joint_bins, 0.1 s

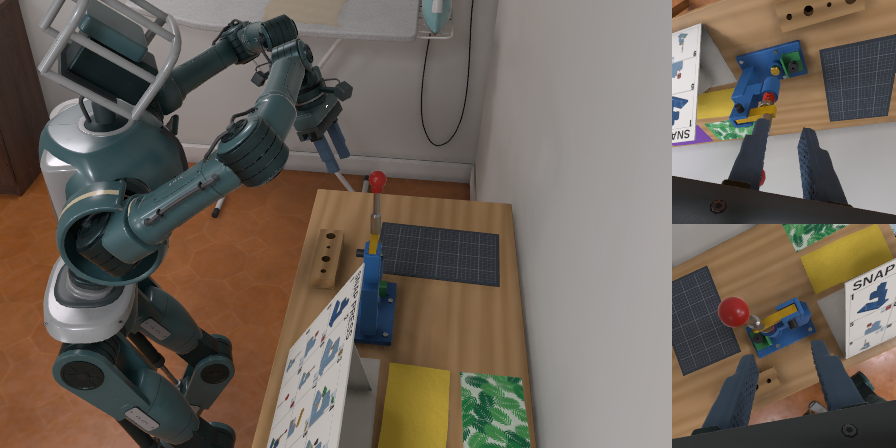R joints 129 13 -98 94 -77 97 -76, 448 -34 412, 38 -22 -90, -46 -89 2, 46. L joints 99 45 -65 116 -82 93 -150, 416 113 390, 30 -29 -91, 70 72 -1, 26. Torso joints 388. Base. Camera 298 -1214 1173, 10 79 -61, 99 -12 1

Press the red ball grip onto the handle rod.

132 132 132 136 133 132 133 107 128 128 128 128 128 128 128 61 128 128 128 128
